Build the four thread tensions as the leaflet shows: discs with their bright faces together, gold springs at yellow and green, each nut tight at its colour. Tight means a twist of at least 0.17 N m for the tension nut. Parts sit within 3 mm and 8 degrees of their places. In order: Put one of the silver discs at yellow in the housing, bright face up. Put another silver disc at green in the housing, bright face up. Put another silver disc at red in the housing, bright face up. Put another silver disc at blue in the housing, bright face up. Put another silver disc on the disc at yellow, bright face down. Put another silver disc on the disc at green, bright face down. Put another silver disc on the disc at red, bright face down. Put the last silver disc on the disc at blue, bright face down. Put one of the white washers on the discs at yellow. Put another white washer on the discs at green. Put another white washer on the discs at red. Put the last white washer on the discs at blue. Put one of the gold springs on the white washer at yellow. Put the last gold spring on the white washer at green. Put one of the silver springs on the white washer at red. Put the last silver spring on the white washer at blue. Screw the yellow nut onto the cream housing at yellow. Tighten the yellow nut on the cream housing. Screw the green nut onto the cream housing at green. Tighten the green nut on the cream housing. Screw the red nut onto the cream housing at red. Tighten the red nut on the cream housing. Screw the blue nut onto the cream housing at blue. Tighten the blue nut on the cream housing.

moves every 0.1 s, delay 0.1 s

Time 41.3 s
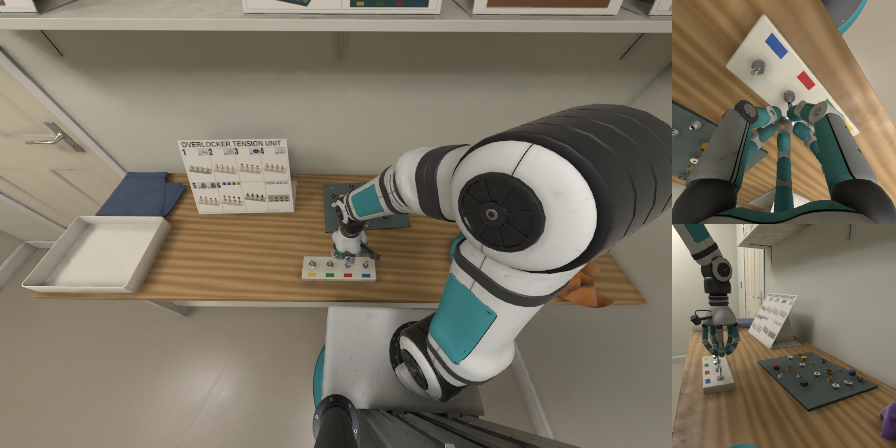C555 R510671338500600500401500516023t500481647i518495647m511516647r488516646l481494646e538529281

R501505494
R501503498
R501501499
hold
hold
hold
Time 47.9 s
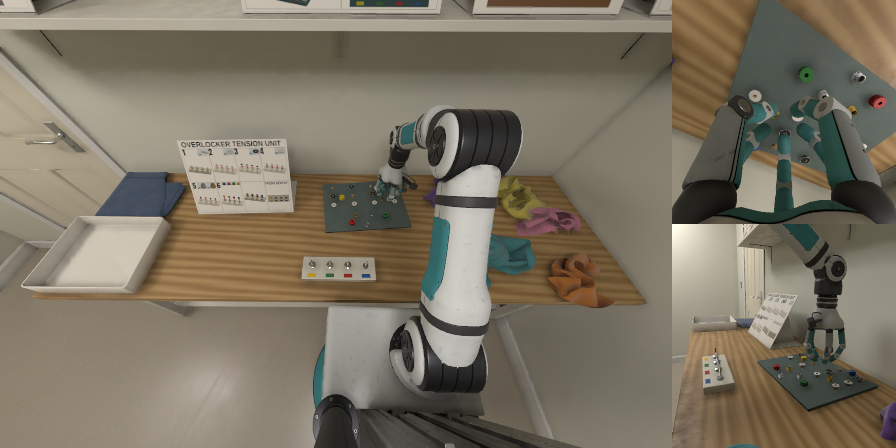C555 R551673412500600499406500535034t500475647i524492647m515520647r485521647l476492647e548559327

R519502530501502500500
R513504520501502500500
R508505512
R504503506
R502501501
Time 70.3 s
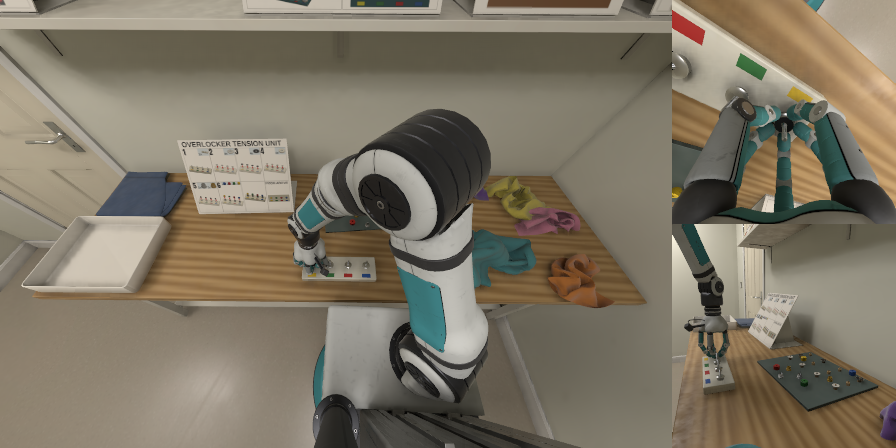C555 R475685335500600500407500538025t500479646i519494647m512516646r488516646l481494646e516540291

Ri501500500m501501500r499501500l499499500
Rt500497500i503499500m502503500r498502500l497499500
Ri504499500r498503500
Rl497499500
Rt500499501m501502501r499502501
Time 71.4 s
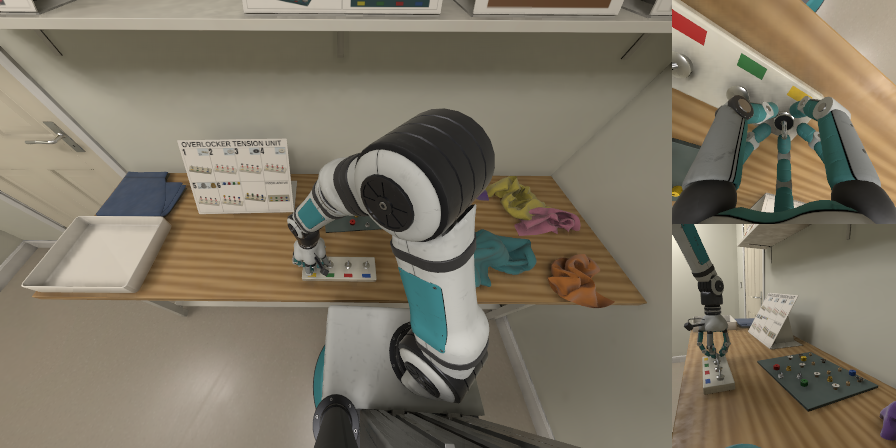C555 R475683335500600500407500538034t500475647i524492647m515520647r485520647l476492647e517539290

R501477500
R501478503500501500500
R502482508500502500500
R505488519500503500500
R507492531500504500500
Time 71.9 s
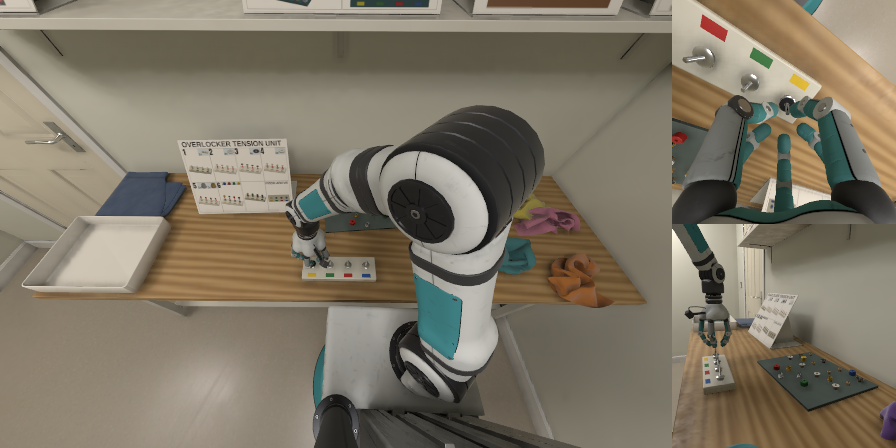C555 R479670342500600500409500541034t500475647i524492647m515520647r485520647l476492647e525534289

R510497541500505500500
R511499547500506500500
R512499549500507500500
R512499550501507500500
R511499550501508499500
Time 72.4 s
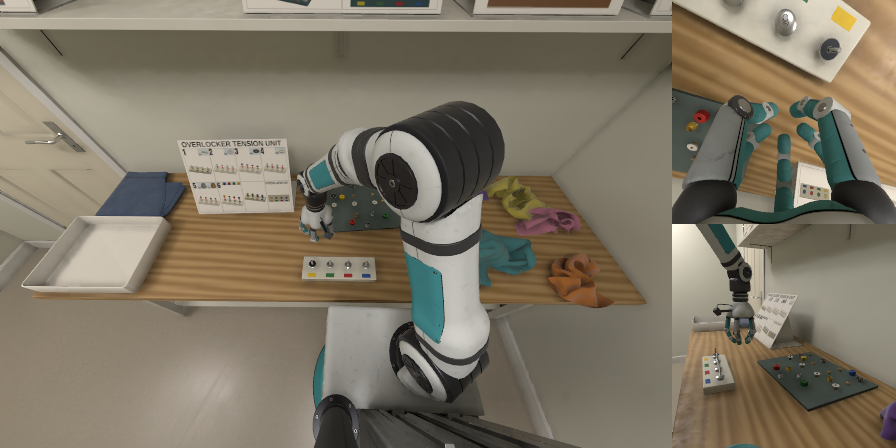C555 R481673365499600500414500551034t500475647i524492647m515520647r485520647l476492647e521542300

R511499549501508499500
R511499549501508500500
R512499550501508500500
R512499550501508500500
R511499549501508500500
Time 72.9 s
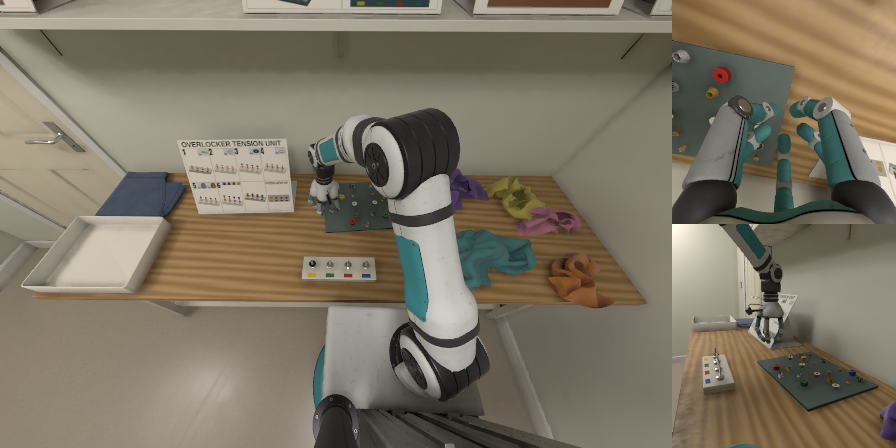C555 R486673393500600500423501564034t500475647i524492647m515520647r485520647l476492647e520553316

R511499548501507500500
R511500545501507500500
R510501538501506500500
R507502530501504500500
R505503520501503500500
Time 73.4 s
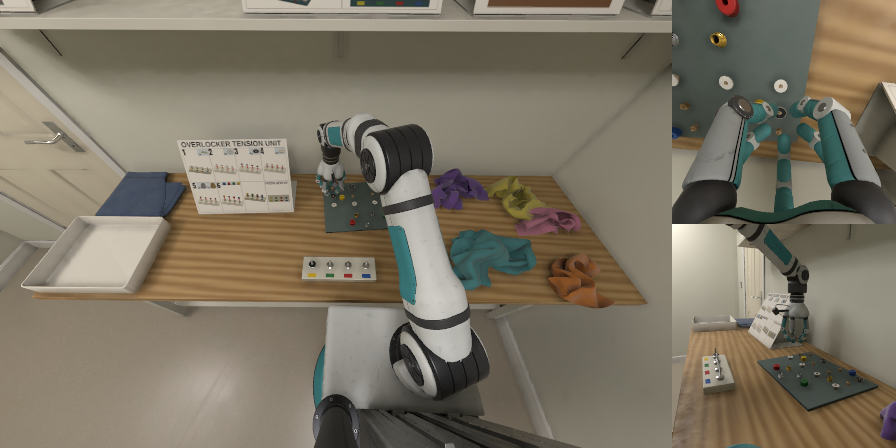C555 R491674416500600500431501572034t500475647i524492647m515520647r485520647l476492647e521567329

R503504511
R502503505501501501500
R501502501
hold
R501499499
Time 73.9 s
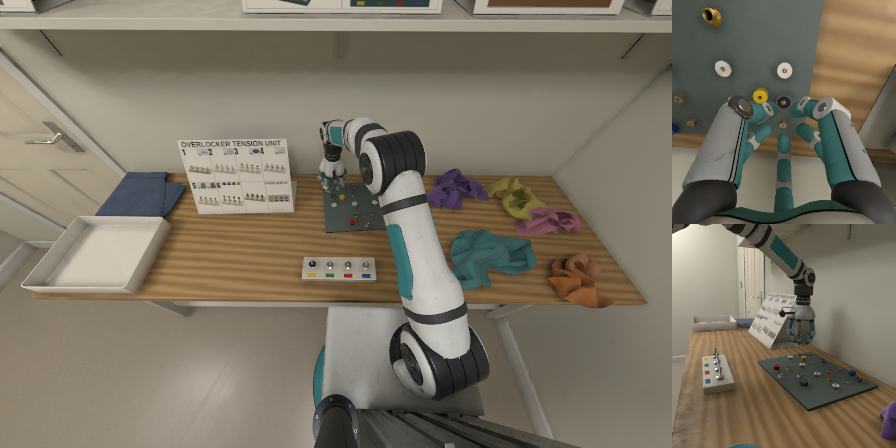C555 R492676420500600500432500574034t500475647i524492647m515520647r485520647l476492647e521570331

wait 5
R501502499
R501507498
R501515498
R501520499
R501522499
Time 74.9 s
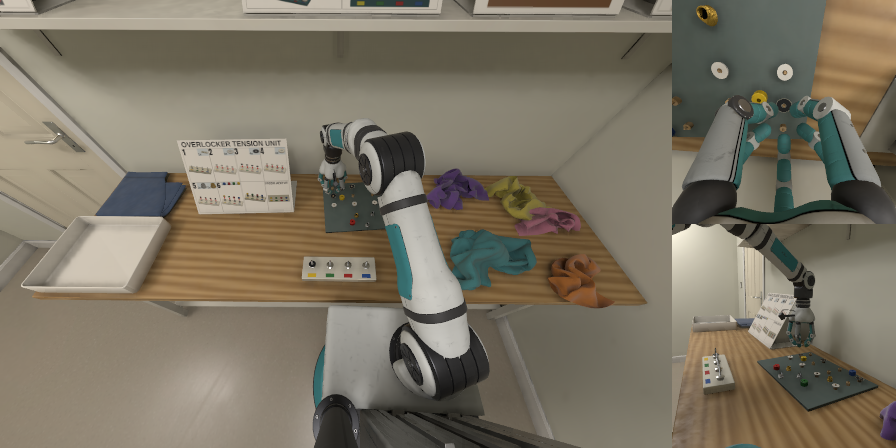C555 R492681420500600500432500574034t500475647i524492647m515520647r485520647l476492647e520573333

R501521499
R501517499
R501510499
R501505499
R501502499
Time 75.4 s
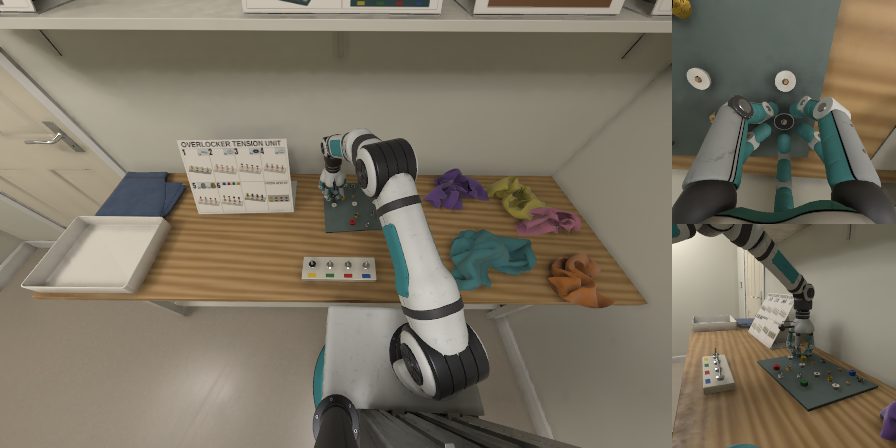C555 R492690420500600500432500574034t500475647i524492647m515520647r485520647l476492647e520577335

R501500499
hold
Rt500502500i498500500m499498500r501498500l502500500
Rt500505500i495501500m497496500r503496500l505501500
Rt500505500m497495500r503496500l505501500
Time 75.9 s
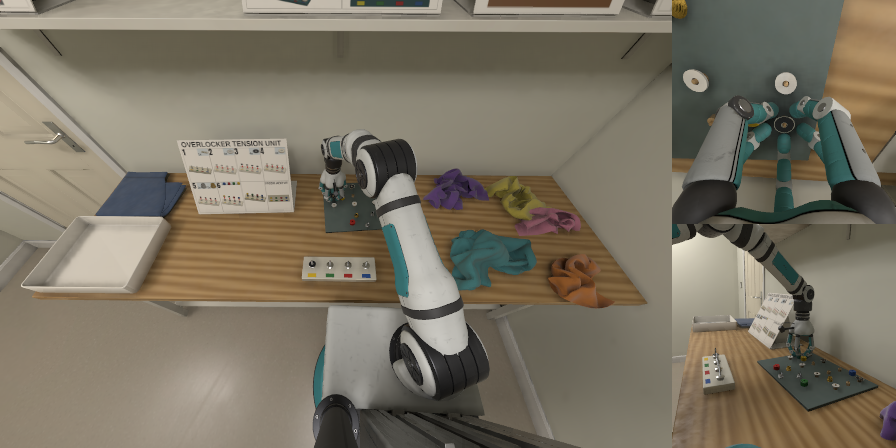C555 R492691420500600500432500574030t500477647i522493647m514519647r486519647l477493647e520577335

Rt500501499i498501499m499498499r501498499l502501499
Rt500504498i495502497m496495497r504495497l506502497
Rt500502500i499501500m499499500r501499500l502501500
Rt500502499i498501499m498497499r502497499l503501499
Rt500502499i496501498m498497498r502497498l504501498
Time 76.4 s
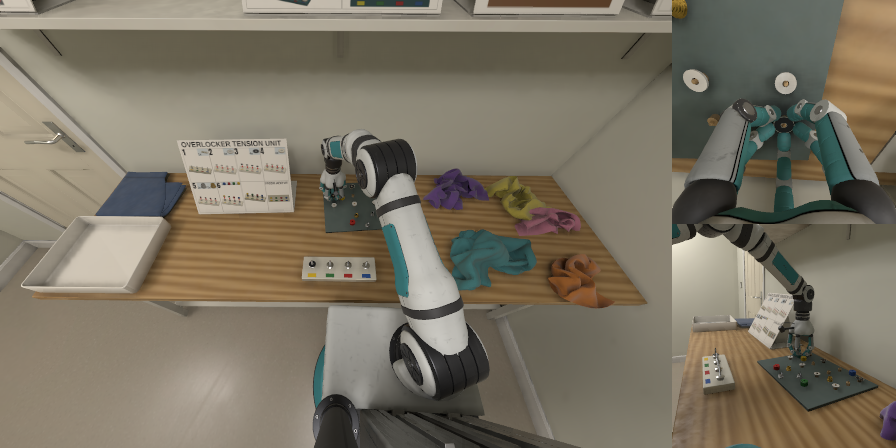C555 R492691420500600500432500574023t500480646i519494646m512516647r488516647l481494646e520577335

Ri496501498m497496498r503496498
R501497499r502497498
R501496499l503501499
R501493499m498497498
R501492499
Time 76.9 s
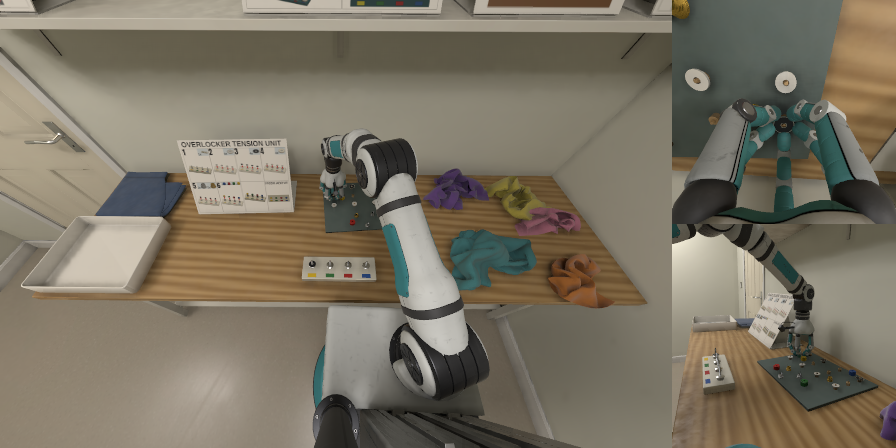C555 R492689420500600500432500574022t500480646i518494646m511515646r489515646l481494646e520576335

R501491499
R501492499
R501494499
hold
hold
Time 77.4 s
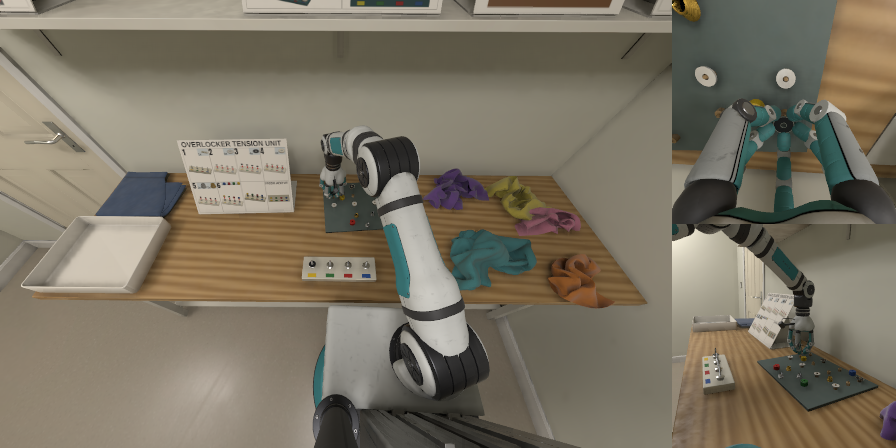C555 R492686420500600500432500574022t500480646i518494646m511515646r489515646l481494646e520575334

hold
R500494499
R500489498
R501480496
R501474491
R501473482
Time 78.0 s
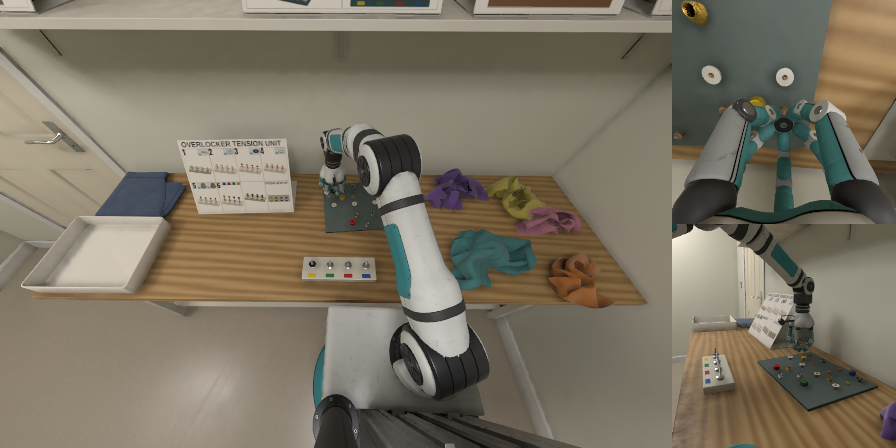C555 R492680419500600501432499574022t500480646i518494646m511515646r489515646l481494646e521570331

R500477472
R500486462
R499494453
R499498449
R500499448
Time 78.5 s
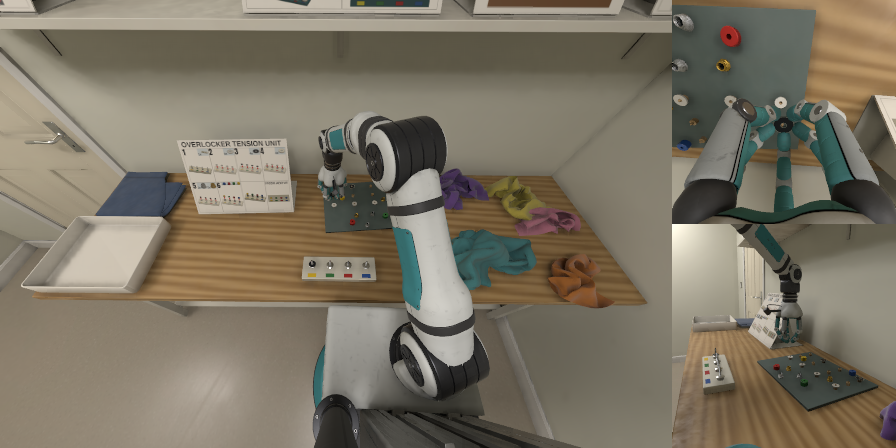C555 R491673397500600501432499574022t500480646i518494646m511515646r489515646l481494646e523553317

R500499447
R500499447
R499499447i497501499m498498499l504502498
R500499447
R500499447
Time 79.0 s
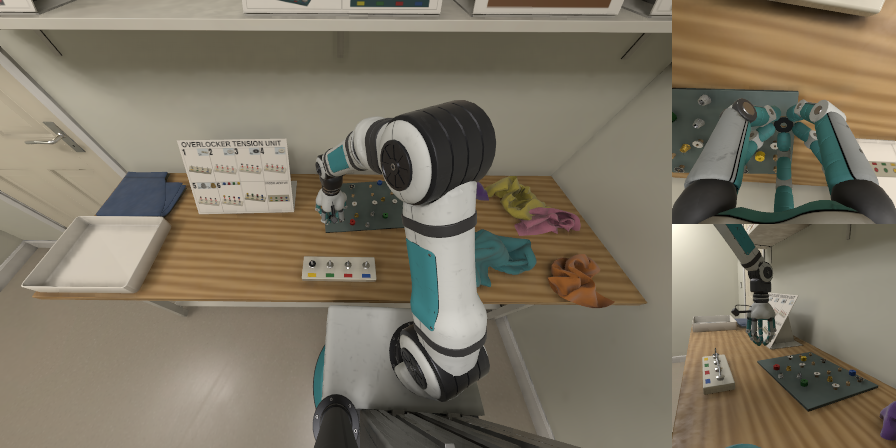C555 R491673371500600501432499574022t500480646i518494646m511515646r489515646l481494646e525541300

R499499447
R499499449499500500500
R500500451
R500501459
R500503468
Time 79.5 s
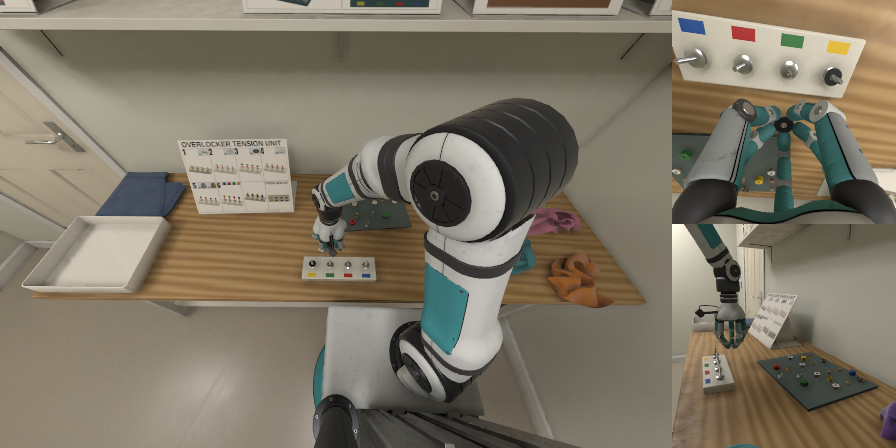C555 R491673343500600501432499574022t500480646i518494646m511515646r489515646l481494646e529534285

R500505478
R501505487
R501504494
R501502498
R501501499
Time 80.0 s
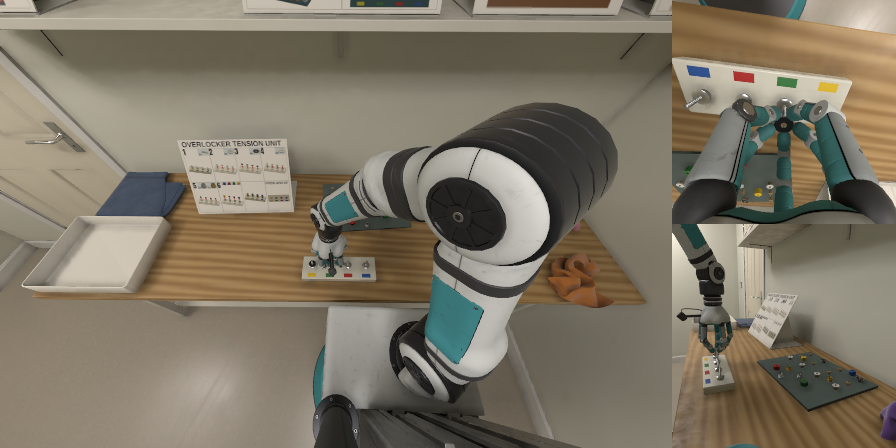C555 R494672338500600500433500574022t500480646i518494646m511515646r489515646l481494646e532531285

hold
hold
hold
R501501500
R500502500
R500503499
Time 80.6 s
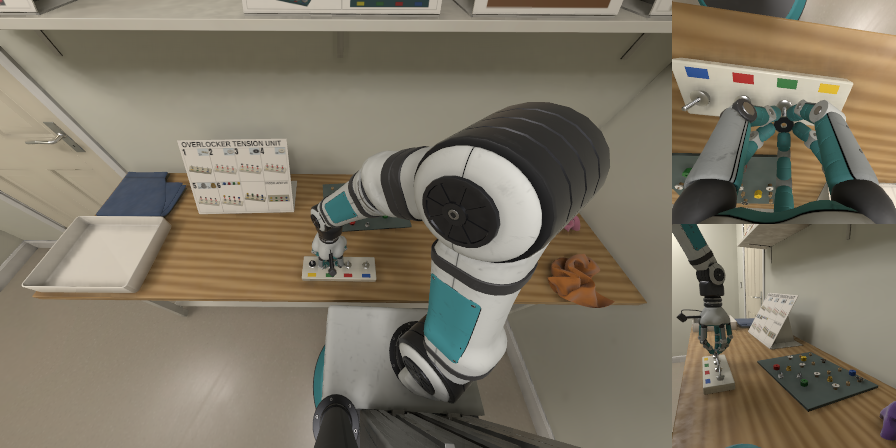C555 R494673338500600500433500574022t500480646i518494646m511515646r489515646l481494646e531531286

R501503499r501498499l504501498
R501502499
R501502499
R501502499
R501501500
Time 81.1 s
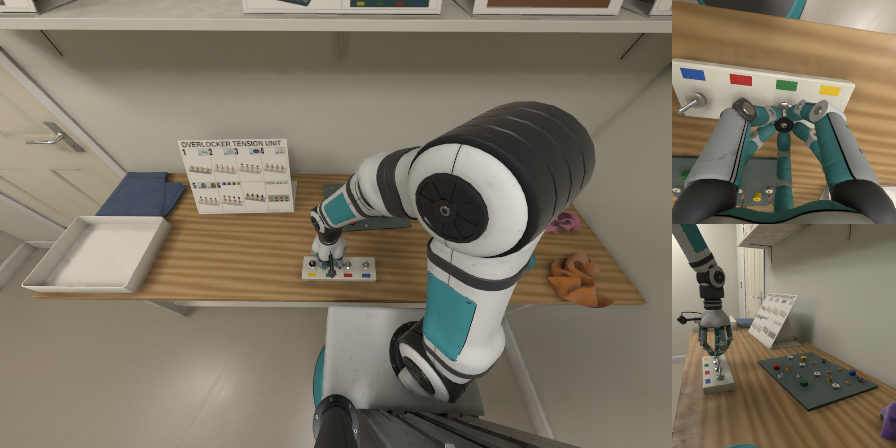C556 R494675337500600500433500574023t500480646i518494646m511515646r489516646l482494646e530532287

R501500500
hold
hold
R501501499
R501503499
R501506499
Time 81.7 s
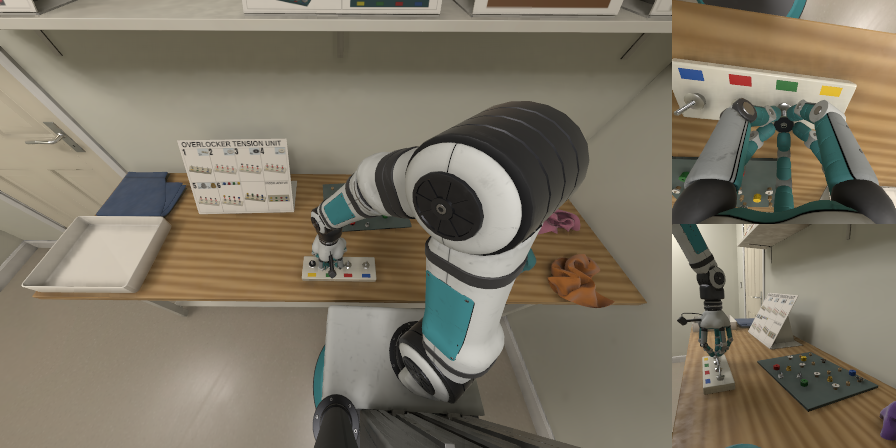C555 R494676338500600500433500574023t500480646i518494646m511515646r489516646l482494646e530532288

R501509499
R501511499
R501511499
R501508500
R501503500m499498499l502501499
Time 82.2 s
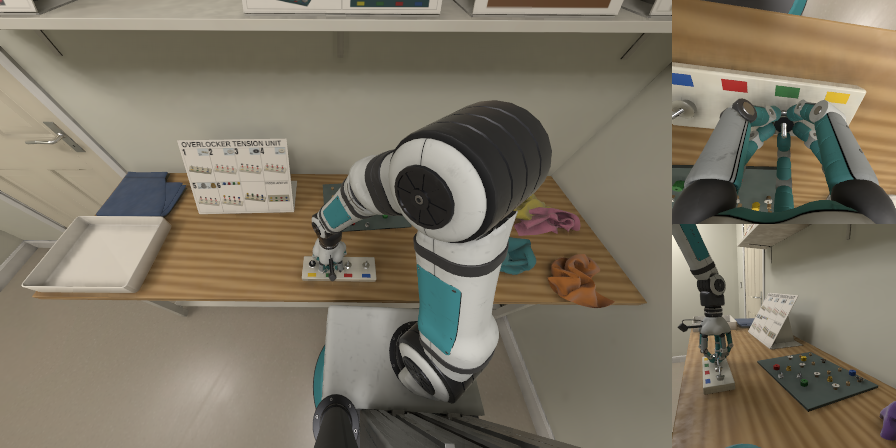C555 R490685335500600500432500574023t500480646i518494646m511515646r489516646l482494646e524537290

Rt500501500i499500500m500499500r500499500l501500500
R501500499t500499500i501500500m500501500r500501500l499500500
Rm500501500
Rt500499500i501500500m501501500r499501500
Rt500499500i501499500m501501500r499501500l499500500
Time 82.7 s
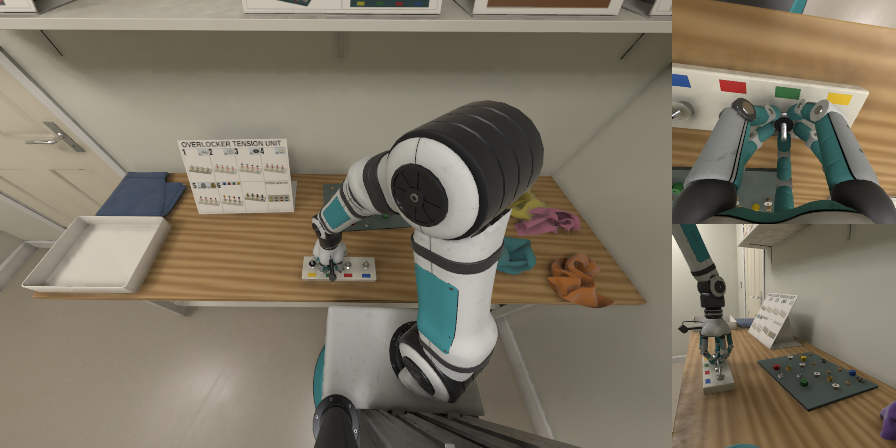C556 R494682338500600500433500574025t500479646i520494646m512516646r488517646l480494646e527534292

Rt500497500i503499500m502503500r498502500l497499500
Rr498502500
Rt500497500i503499500m502503500r498503500l497499500
hold
Ri502500500
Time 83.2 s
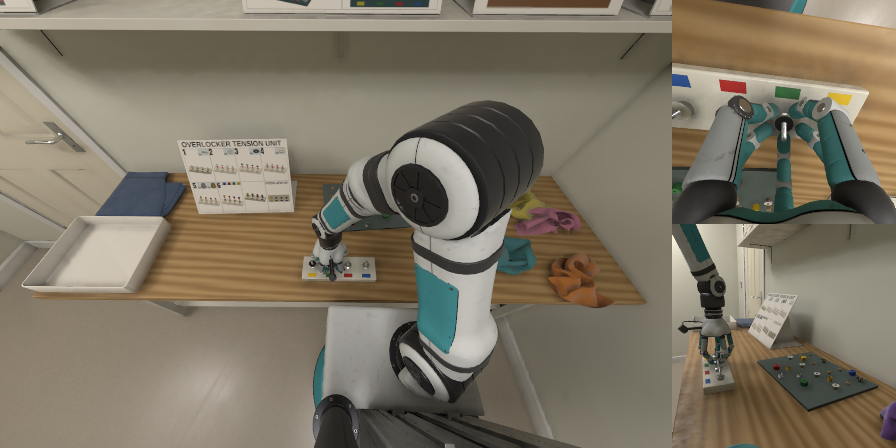C556 R494682338500600500433500574033t500475646i523492646m514520646r486520646l477493646e527534292

Rl499499500
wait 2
R501494499
R501489499
R501482499
R501476500
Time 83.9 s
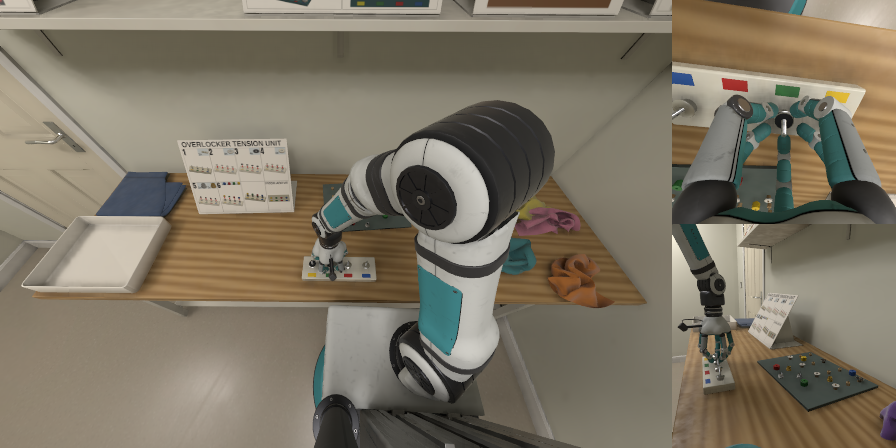C555 R491682335500600500432500574034t500475646i524492646m515520646r485520646l476492646e526536286

R502477504
R503482510
R505489522
R508494534
R511497543
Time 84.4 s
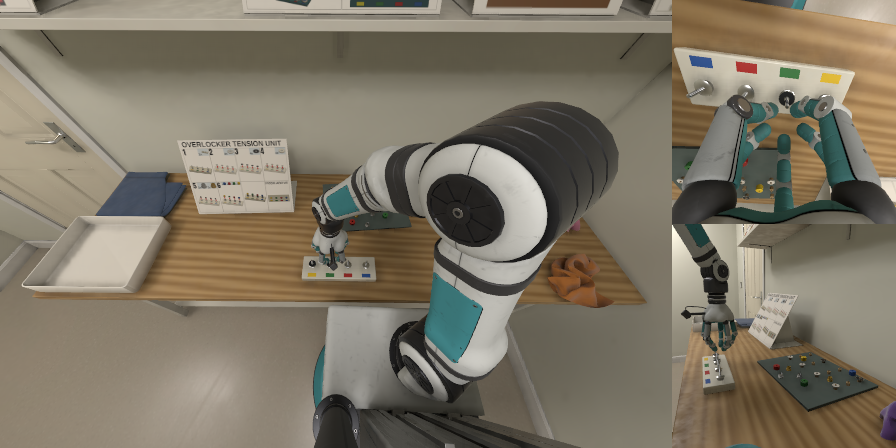C555 R496670345500600500433500574034t500475646i524492646m515520646r485520646l476492646e532532288

R513498549
R513499550
R513500551
R513500551
R513499550
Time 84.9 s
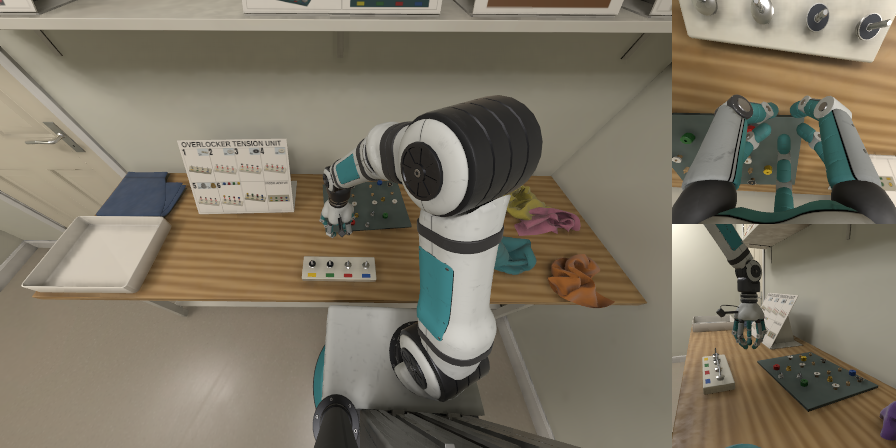C555 R498673370500600499432500574034t500475646i524492646m515520646r485520646l476492646e528542302

R513498550
R513499551
R513499551
R513499551
R513499550
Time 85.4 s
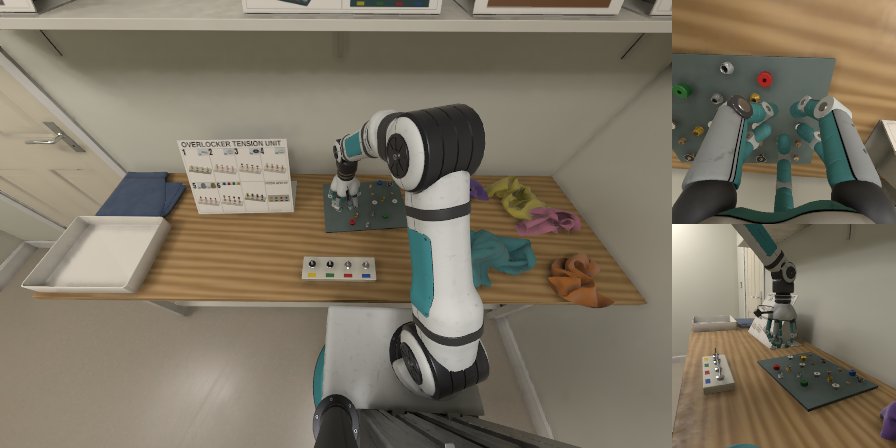C555 R505673398500600499432500574034t500475646i524492646m515520646r485520646l476492646e528554319

R513499550
R513499550
R512500547
R511501540
R508502532
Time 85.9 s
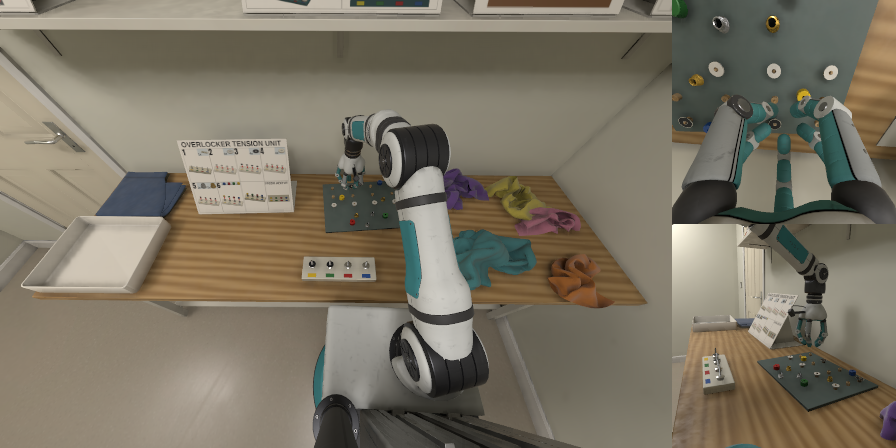C555 R511673426500600499432500573034t500475646i524492646m515520646r485520646l476492646e530572335

R506503521
R504504512
R502503506
R501502501
R501500499
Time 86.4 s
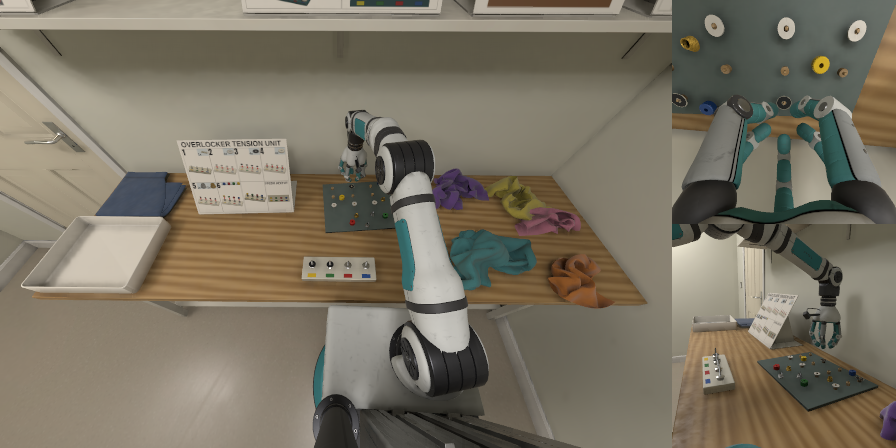C555 R513675435500600500432500574034t500475646i524492646m515520646r485520646l476492646e530580339

hold
hold
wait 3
R501503499
R501507499
R501514499
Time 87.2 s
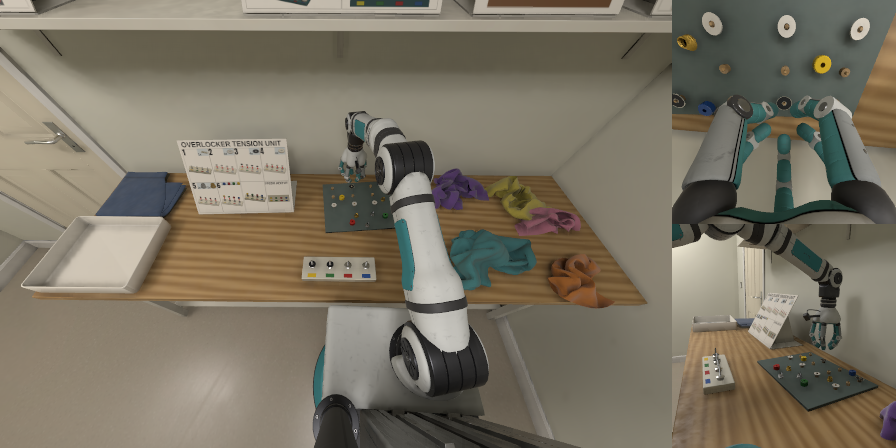C555 R513677435500600500432500574034t500475646i524492646m515520646r485520646l476492646e530581340

R501520498
R501523498
R500521499
R500517499
R501511499
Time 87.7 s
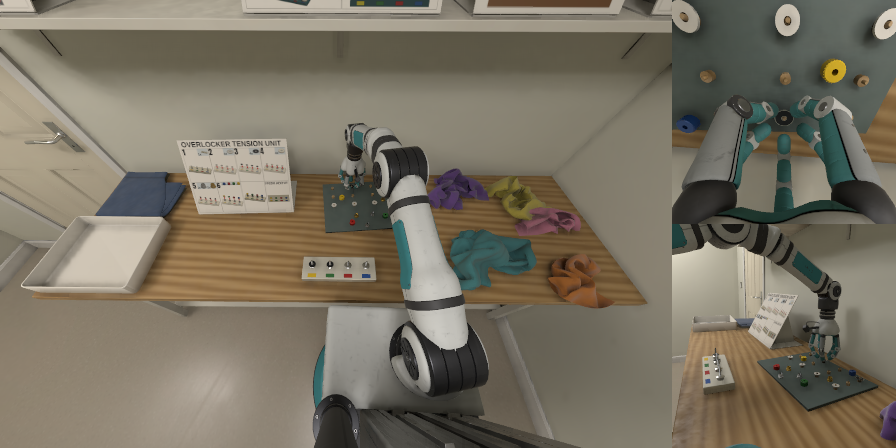C555 R513689435500600500432500574034t500475646i524492646m515520646r485520646l476492646e530586342

R501505499
R501502499
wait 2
Rt500501500i499500500m499499500r500499500l500501500
Rt500504500i496501500m497496500r502497500l504502500
hold
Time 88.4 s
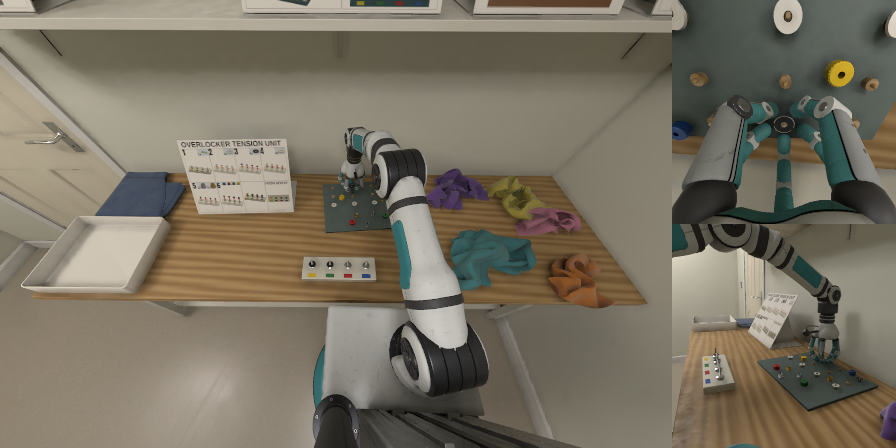C555 R513691435500600500432500574033t500476646i524493646m514520646r485520646l476492646e530587342

Rt500504500i496501500m497496500r503497500
Rt500501500i499500500m499499500r501500500l501500500
Rt500503499i496501498m497496498r503497498l504501498
Rr502496498
R501497499
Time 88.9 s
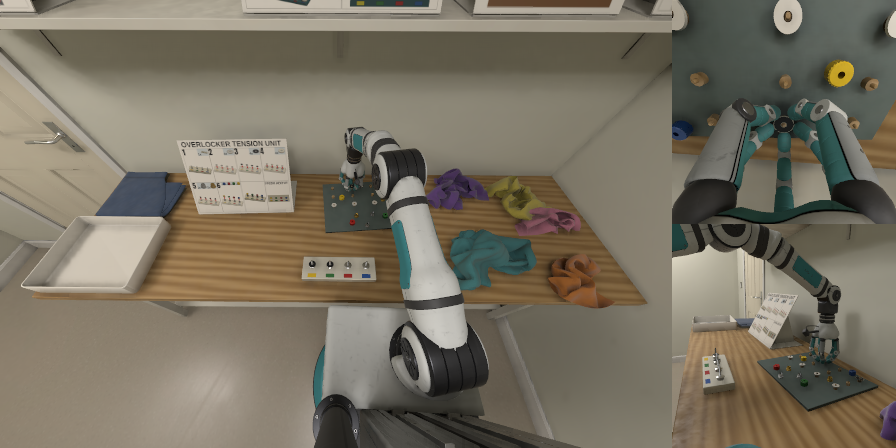C555 R513691435500600500432500574023t500480646i519494645m511516646r489516645l481494646e530587342

R501495499r501498499l503501499
R501493499
R501492498
R501491498
R501492499
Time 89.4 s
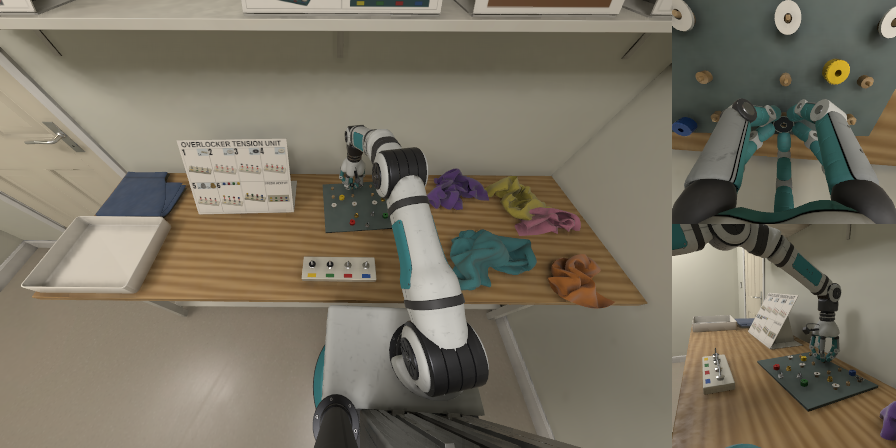C555 R513688434500600500432500574023t500480646i519494645m511515646r489516645l481494646e530585341

hold
R501497499
hold
hold
R500494499
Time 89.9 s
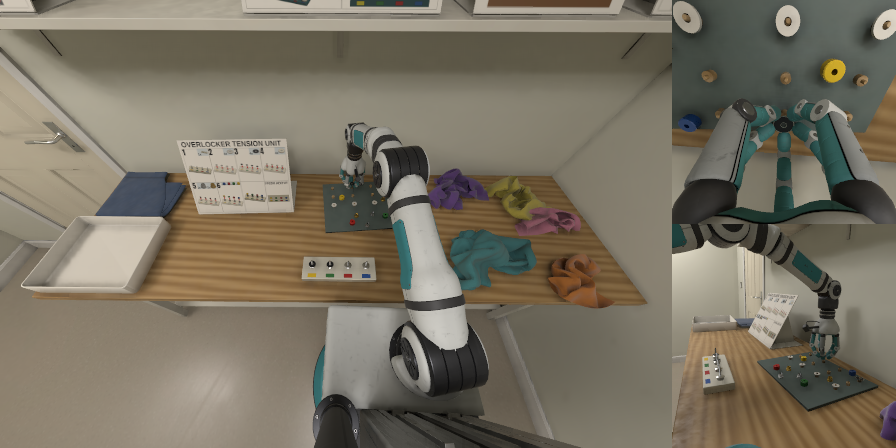C555 R513686434500600500432500574023t500480646i519494645m511515646r489516645l481494646e530585341

R500488499
R501479496
R501473490
R499473481
R498478470
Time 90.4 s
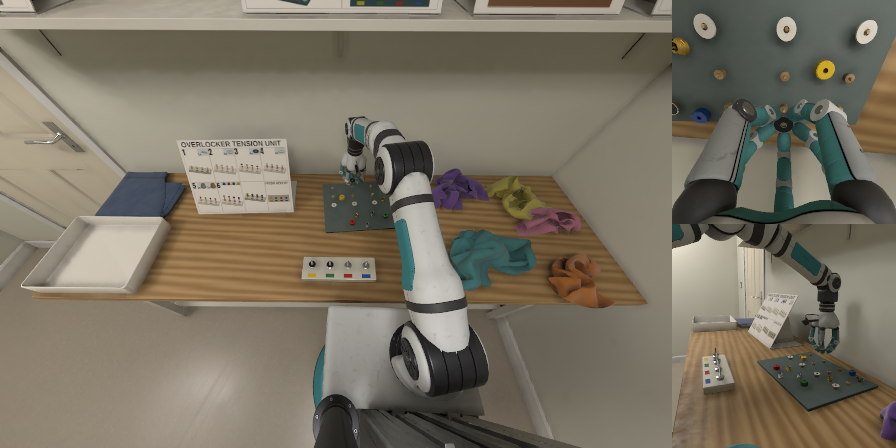C555 R513677432500600500432500574023t500480646i519494645m511515646r489516645l481494646e530575336

R498487459
R498494451
R497498447
R497499447
R497499446
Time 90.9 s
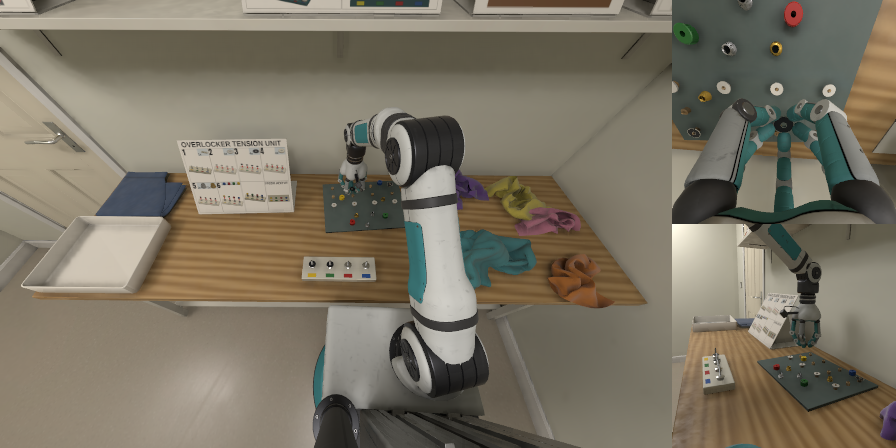C555 R511673407500600501432499574023t500480646i519494645m511515646r489516645l481494646e530554320

R497499446
R497499446
R497499446
R497499446
R497499446
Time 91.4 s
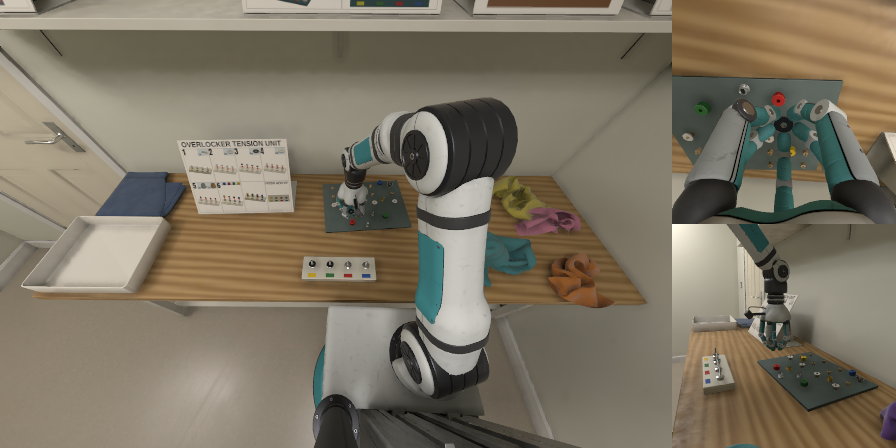C555 R509673378500600501432499574023t500480646i519494645m511515646r489516645l481494646e531541302

R497499446t500503499i498500500m499497499r502499500
R497499447
R497499447
R497500449
R497501457
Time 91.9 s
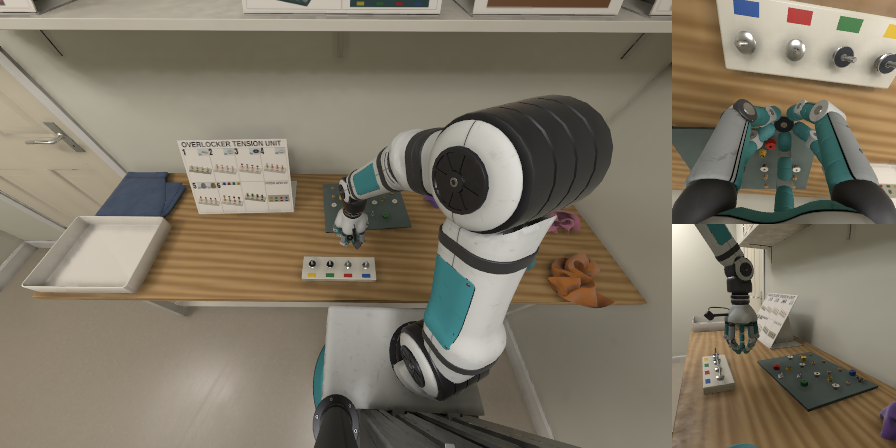C555 R507673349500600501432499574023t500481646i519494646m512515646r489516646l481494646e534533284

R498503466
R499505477
R500505486
R501504493i497501498m497497498r501497498
R501503497
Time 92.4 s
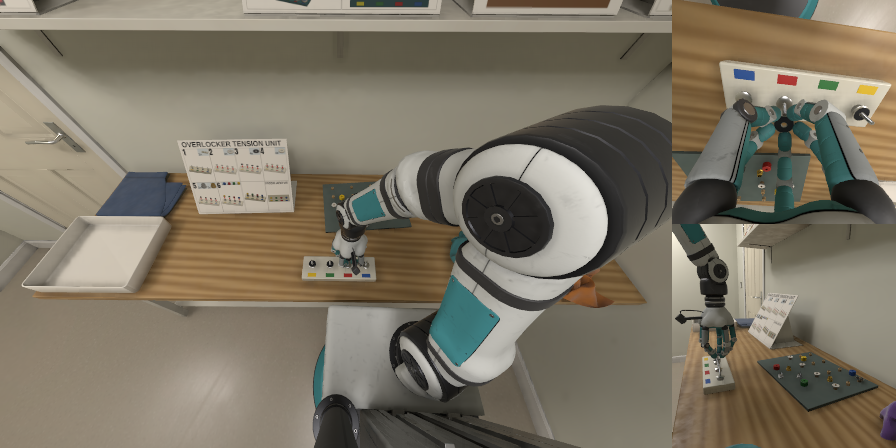C555 R510672337500600500433500574023t500481646i519494646m512515646r490516646l481494646e538529281

hold
hold
R501499500
hold
hold
R501501499
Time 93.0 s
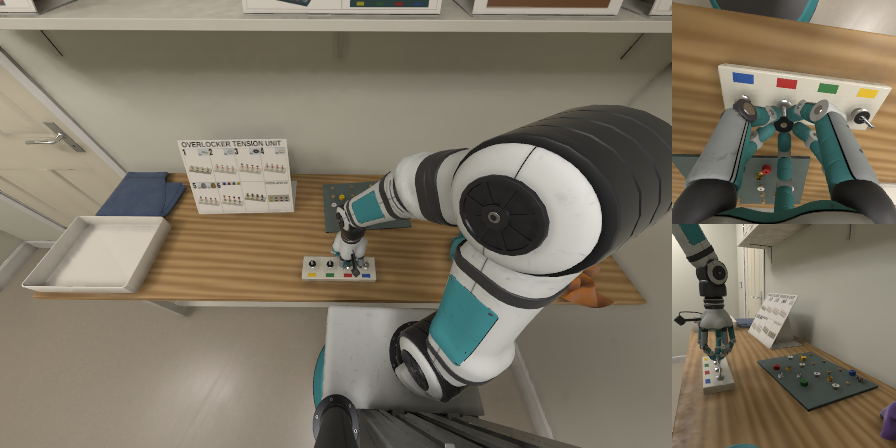C555 R510673337500600500433500574022t500481646i518494645m511515646r489516645l481494646e538529282

R501503499i498501499r501498499
R501503500
R501502500
R501502500
R501502499
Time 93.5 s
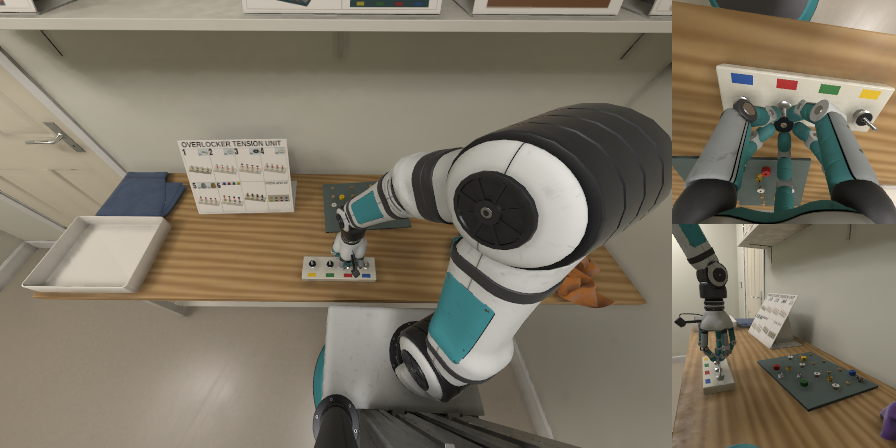C556 R510674337500600500433500574022t500481646i518494645m511515646r489516645l481494646e537530283

R501502499
R501502499
hold
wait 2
R501500499
R500502499
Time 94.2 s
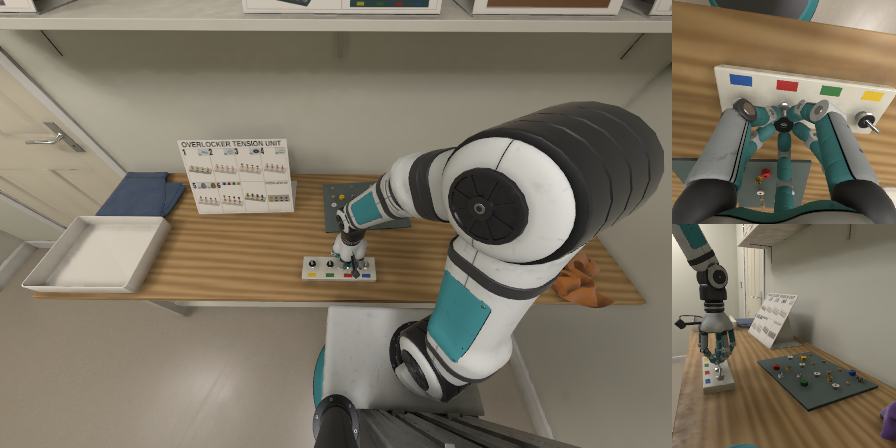C556 R510676337500600500433500574022t500481646i518494645m511515646r489516645l481494646e537530284

R500506500
R501510500
R501512499
R501512499
R501508499
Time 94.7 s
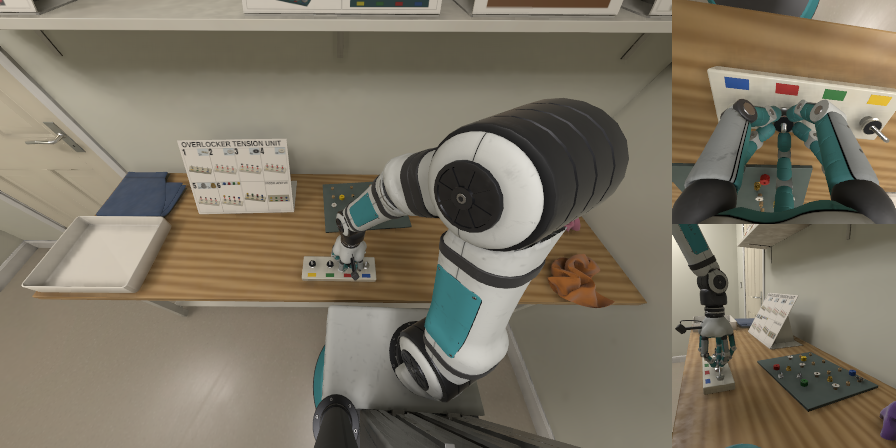C556 R510680337500600500433500574022t500481646i518494645m511515646r489516645l481494646e534532289

R501503500t500502499i499501500m499498499l502500499
Rt500501500i499500500m500499500r500499500l501500500
R501500499t500499500i501500500m500501500r500501500l499500500
Rm500501500
Rt500499500m501501500r499501500l499500500
